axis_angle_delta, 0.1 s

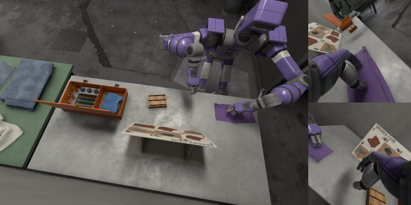R 501 -289 152, 0 0 -100, 98 18 0, 40, tips 15 19 125, 24 75 126, 6 74 125, -10 41 66. L 544 13 18, 0 0 -100, -14 99 0, 50, tips 15 -15 125, 23 -79 126, 6 -79 126, -10 -40 66. Base. Camera 1045 -426 955, -46 -7 -89, -17 99 1

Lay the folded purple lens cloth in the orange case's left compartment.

right position: 0.0 0.0 0.0; gripper: 4.0; thumb: 0.0 0.0 0.0; index: 0.0 0.0 0.0; middle: 0.0 0.0 0.0; ring: 0.0 0.0 0.0
left position: 0.0 0.0 -0.3; gripper: 5.0; thumb: 0.0 0.1 0.0; index: 0.0 0.0 0.0; middle: 0.0 0.0 0.0; ring: 0.0 0.0 0.0
base: 0.0 0.0 0.0
